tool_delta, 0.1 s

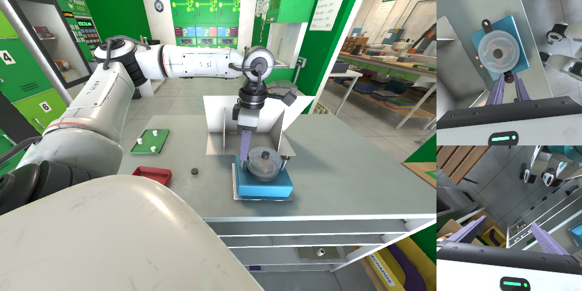R 466 185 -114, 0 100 0, -67 0 74, 128. L 85 319 356, 0 100 0, -27 0 -96, 27. Base. Head 48 39. Camera 1323, 0 63 78, 100 0 0

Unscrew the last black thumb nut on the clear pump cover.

R500500500 L499500500500500446491 B500500500
